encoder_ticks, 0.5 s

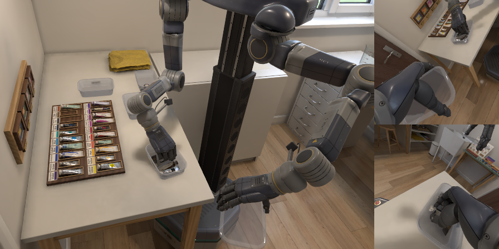R joints -50 12 29 87 32 -87 -55, 339 55 17, -21 3 -98, 15 99 0, 9, tips 15 29 124, 16 64 126, 7 43 75, -10 40 66, -21 39 59. L joints 84 88 -107 78 -49 62 98, 424 419 153, 0 0 -100, -50 87 0, 96, tips 16 16 121, 22 -113 120, 4 -108 124, -12 -110 120, -27 -105 102. Torso joints 666. Base. Camera 919 578 804, -61 -48 -63, -67 74 9
1478,2182,2378,3039,2407,1057,1422,9,15,29,124,16,64,126,7,43,75,-10,40,66,-21,39,59,3004,3050,826,2930,1485,2754,3161,96,16,16,121,22,-113,120,4,-108,124,-12,-110,120,-27,-105,102,666,0,0,2048

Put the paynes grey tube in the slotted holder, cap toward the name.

1478,2182,2378,3038,2407,1057,1423,0,16,39,122,17,52,122,7,43,72,-10,40,63,-20,39,56,3004,3050,826,2930,1485,2754,3161,96,11,-15,124,22,-81,127,4,-96,125,-11,-96,124,-28,-101,104,666,0,0,2048
